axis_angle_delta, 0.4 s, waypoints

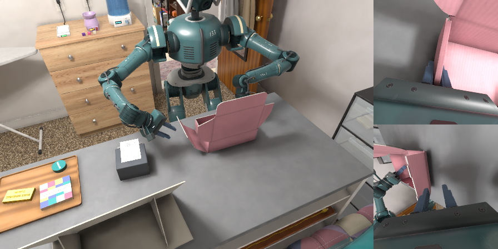R 513 -253 99, -11 68 -72, 20 -70 -69, 32. L 489 115 24, 48 3 -88, 8 -100 1, 12. Base. Camera 1260 -352 805, -73 17 -66, 25 97 -3

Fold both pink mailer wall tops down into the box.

right position: -0.2 2.3 -2.9; rotation: 0.28 0.47 -0.84 8.7
left position: 0.2 0.0 -0.7; rotation: 0.57 -0.70 0.44 1.1; gripper: 1.2
base: 0.0 0.0 0.0
